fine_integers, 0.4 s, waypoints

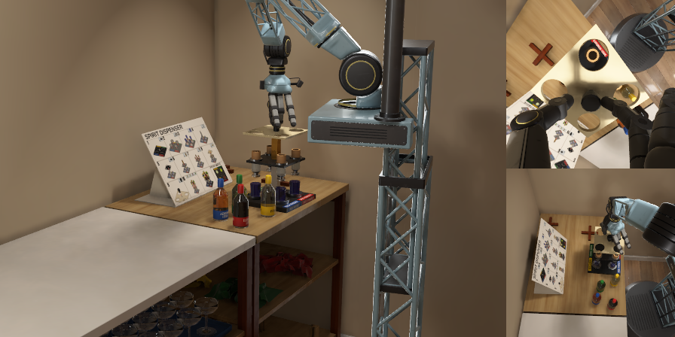R 423 -334 314, 0 0 -100, -51 86 0, 48, tips 0 -43 176, 30 123 159, 0 28 179, -30 122 160. Base. Camera -310 2367 827, 28 -93 -24, -96 -29 1
42275,-33376,31432,-8307,30265,0,4767,0,-4256,17645,3034,12296,15862,0,2841,17860,-3034,12186,15959,0,0,0

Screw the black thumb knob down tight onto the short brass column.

42281,-33379,31430,-8230,30291,-3,2853,0,-2308,17638,3034,12486,15729,0,2741,17760,-3034,12473,15689,0,-2,0
